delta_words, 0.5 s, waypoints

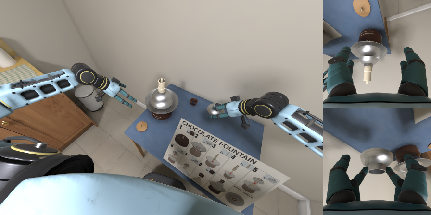R 307 460 324, -18 84 51, -94 0 -34, 112, tips 18 -66 131, 19 66 131, -19 28 136, -19 -29 136. L -190 433 403, 43 85 31, -58 0 81, 112, tips 18 66 131, 19 -66 131, -19 -66 131, -19 66 131. Base. Camera 1464, 0 80 59, 100 0 0

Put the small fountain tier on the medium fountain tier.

R left 120 up 69 away 54 ccw 2t500500500i500500500m500482496r500520496 L right 0t500500500i500500500m500500500r500500500 B500500500
